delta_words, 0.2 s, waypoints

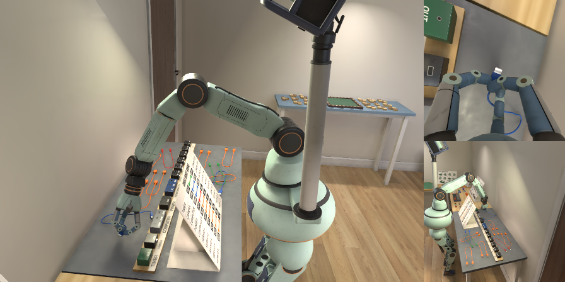R -298 791 911, -20 89 -42, -94 -6 34, 5, tips 0 -14 134, -4 -3 124, 0 13 132. Base. Camera 843, 2 41 91, 100 -4 0

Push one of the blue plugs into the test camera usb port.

R left 12 down 11 ccw 3 tipleft 8 close 5t500511493i501502502m503486493 B500500500
